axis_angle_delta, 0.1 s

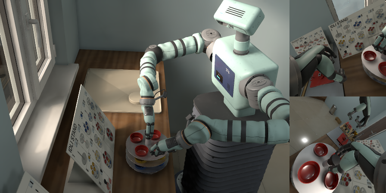R 503 145 173, 0 -2 -100, 25 97 -2, 41, tips 12 12 105, 18 66 105, 3 66 105. L 515 329 232, 2 -35 -94, -100 1 -2, 26, tips 13 -13 91, 13 -66 92, 6 -37 63. Base. Camera 842 1093 1070, -25 -77 -58, -96 28 5

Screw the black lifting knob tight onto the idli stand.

right position: 0.1 0.0 0.0; rotation: 0.01 0.01 1.00 28.5; thumb: 0.0 0.0 0.0; index: 0.0 0.0 0.0; middle: 0.0 0.0 0.0
left position: 0.0 0.0 0.0; gripper: 2.6; thumb: 0.0 0.0 0.0; index: 0.0 0.0 0.0; middle: 0.0 0.0 0.0
base: 0.0 0.0 0.0
